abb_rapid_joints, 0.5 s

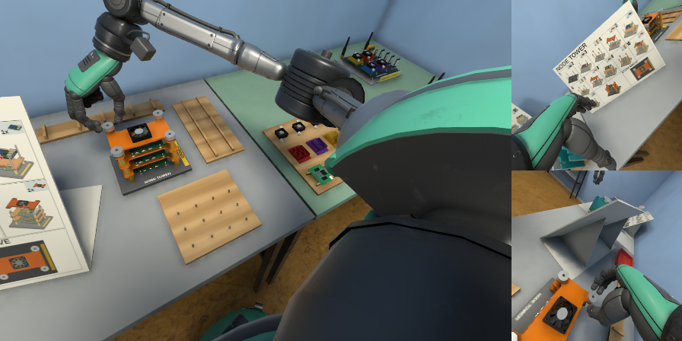R joints 74 38 -57 74 97 -77 -52, 582 -146 127, 0 2 -100, 18 98 2, 25, tips 14 27 124, 23 67 125, 6 67 125, -10 41 58, -22 41 53. L joints 59 116 -50 127 115 -48 -17, 383 371 213, 0 0 -100, -88 48 0, 96, tips 15 12 123, 21 -106 124, 4 -106 125, -13 -107 122, -28 -104 102. Torso joints 237. Base. Head -46 46. Camera 112 -58 483, 38 -50 -78, -71 -70 9
T_ROB_R: MoveAbsJ [73.7,38.4,-57.3,74.0,96.7,-76.8,-52.1], vmax, fine, tool0;
T_ROB_R: g_MoveTo 24.9;
T_ROB_R: Set_thumb [14.0,27.1,124.2];
T_ROB_R: Set_index [23.4,67.4,125.0];
T_ROB_R: Set_middle [6.3,66.5,124.6];
T_ROB_R: Set_ring [-10.4,41.2,58.2];
T_ROB_R: Set_little [-22.1,40.6,52.7];
T_ROB_L: MoveAbsJ [58.9,115.9,-50.3,126.5,115.5,-48.1,-17.4], vmax, fine, tool0;
T_ROB_L: g_MoveTo 96.0;
T_ROB_L: Set_thumb [15.1,12.0,123.1];
T_ROB_L: Set_index [21.1,-105.7,124.2];
T_ROB_L: Set_middle [4.0,-106.2,125.3];
T_ROB_L: Set_ring [-12.5,-106.9,121.5];
T_ROB_L: Set_little [-28.1,-104.4,102.2];
Set_torso [237.4];
Set_base [0.0,0.0,0.0];
Set_head [-45.8,46.1];

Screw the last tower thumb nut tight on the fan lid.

T_ROB_R: MoveAbsJ [86.2,14.2,-61.5,30.0,98.6,-107.3,-108.3], vmax, fine, tool0;
T_ROB_R: g_MoveTo 26.5;
T_ROB_R: Set_thumb [15.1,25.9,124.0];
T_ROB_R: Set_index [23.4,67.8,125.0];
T_ROB_R: Set_middle [6.2,66.8,124.6];
T_ROB_R: Set_ring [-10.2,39.9,65.6];
T_ROB_R: Set_little [-21.6,39.5,59.5];
T_ROB_L: MoveAbsJ [59.0,116.0,-50.3,126.6,115.5,-48.1,-17.4], vmax, fine, tool0;
Set_base [-0.1,0.0,0.0];
